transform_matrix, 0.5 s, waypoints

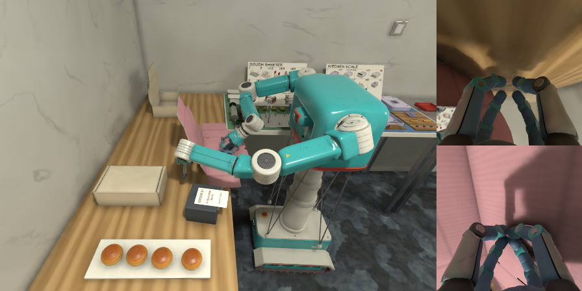R 482 -5 14, 67 3 -74, -57 67 -48, 4, tips 0 -11 121, 6 0 119, 0 6 118, -11 0 121. L 652 120 51, 14 -68 -72, 69 59 -42, 17, tips 0 15 123, 15 0 123, 0 -15 123, -15 0 123. Base. Camera 500 903 692, 1 -81 -59, -100 -3 3
right matrix: -0.483 -0.566 0.668 0.482 -0.741 0.671 0.032 -0.005 -0.467 -0.479 -0.743 0.014; gripper: 0.004; thumb: 0.000 -0.011 0.121; index: 0.006 0.000 0.119; middle: 0.000 0.006 0.118; ring: -0.011 0.000 0.121
left matrix: -0.707 0.692 0.143 0.652 0.436 0.586 -0.683 0.120 -0.557 -0.421 -0.716 0.051; gripper: 0.017; thumb: 0.000 0.015 0.123; index: 0.015 0.000 0.123; middle: 0.000 -0.015 0.123; ring: -0.015 0.000 0.123
base: 0.000 0.000 0.000

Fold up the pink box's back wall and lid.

right matrix: -0.482 -0.566 0.669 0.481 -0.744 0.668 0.029 -0.006 -0.463 -0.483 -0.743 0.006; gripper: 0.000; thumb: 0.000 0.007 0.109; index: -0.013 0.000 0.101; middle: 0.000 -0.012 0.101; ring: 0.015 0.000 0.101
left matrix: -0.707 0.692 0.144 0.653 0.435 0.587 -0.683 0.120 -0.557 -0.420 -0.716 0.050; ring: -0.016 0.000 0.123
